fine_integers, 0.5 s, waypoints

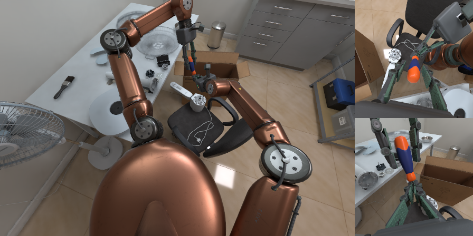R 486 512 945, 11 82 -56, 98 0 18, 3. L 473 563 1014, 6 -40 -92, -90 -42 13, 54. Camera 147 57 1517, 18 39 -90, 90 -43 0
48601,51154,94520,-16023,-17612,-10376,348,47336,56294,101391,23805,-14745,3767,5420

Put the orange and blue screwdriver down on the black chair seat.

48596,51132,94591,-9267,-24228,-13395,37,41705,55131,99257,30658,-8716,2292,5420
